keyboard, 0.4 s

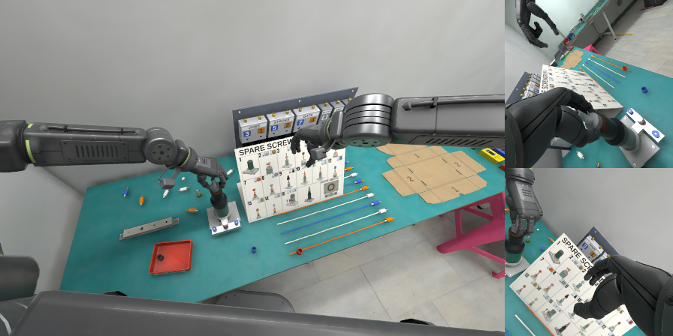R 130 368 324, 0 100 0, -44 0 90, 40, tips 12 13 105, 20 66 105, 5 65 105, -8 34 56, -18 33 50. L -117 481 307, -2 100 -1, -98 -2 -20, 21, tips 13 -24 104, 21 -58 105, 6 -57 105, -8 -33 50, -18 -34 45. Base. Head 4 52. Camera 700, 0 79 61, 100 0 0

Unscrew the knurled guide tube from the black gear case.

R> x1 L> a1 q42 x15 ring 0 -1 -1
